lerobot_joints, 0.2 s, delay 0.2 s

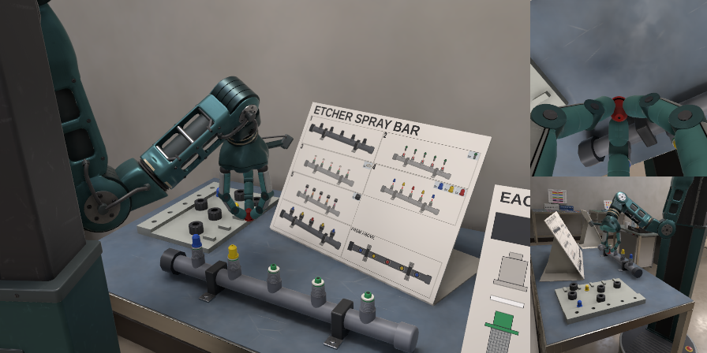R joints 58 1 123 36 -100 131, 300 -230 123, 1 0 -100, -100 -8 -1, 10, tips 0 -13 152, 12 7 152, -11 7 152. Torso joints 743. Base. Camera -610 -416 556, 92 15 -37, 14 -99 -6
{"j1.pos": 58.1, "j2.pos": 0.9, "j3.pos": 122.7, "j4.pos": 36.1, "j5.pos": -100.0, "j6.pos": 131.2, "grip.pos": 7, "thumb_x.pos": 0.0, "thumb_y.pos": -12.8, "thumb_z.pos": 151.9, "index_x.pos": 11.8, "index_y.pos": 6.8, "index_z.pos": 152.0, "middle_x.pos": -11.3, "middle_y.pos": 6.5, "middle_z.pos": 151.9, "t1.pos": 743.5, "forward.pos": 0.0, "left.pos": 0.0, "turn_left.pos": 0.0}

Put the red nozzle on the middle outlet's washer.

{"j1.pos": 78.2, "j2.pos": -0.7, "j3.pos": 127.9, "j4.pos": 35.9, "j5.pos": -103.4, "j6.pos": 132.8, "grip.pos": 0, "thumb_x.pos": 0.0, "thumb_y.pos": -4.5, "thumb_z.pos": 147.5, "index_x.pos": 1.4, "index_y.pos": 0.2, "index_z.pos": 145.7, "middle_x.pos": -1.1, "middle_y.pos": 1.0, "middle_z.pos": 146.5, "t1.pos": 743.5, "forward.pos": 0.1, "left.pos": 0.1, "turn_left.pos": 0.0}
